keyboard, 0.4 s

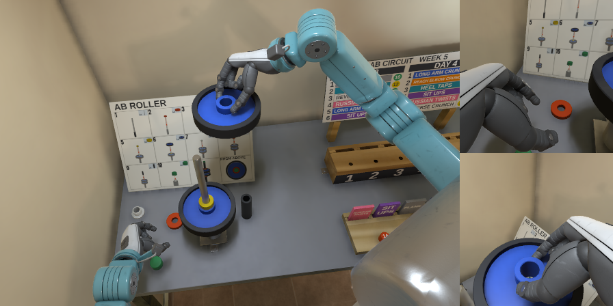R -32 456 513, -49 80 -36, -60 0 80, 24, tips 14 18 124, 14 70 125, 7 44 63. L -228 771 348, 44 81 39, 67 0 -75, 29, tips 15 -16 124, 15 -77 125, 7 -43 74. Base. Camera 1683, -4 78 63, 100 5 0

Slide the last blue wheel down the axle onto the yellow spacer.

R> a32 f2 s49 x15 L> a19 f12 w14 i2 q9 l1 z2 index 0 -2 0
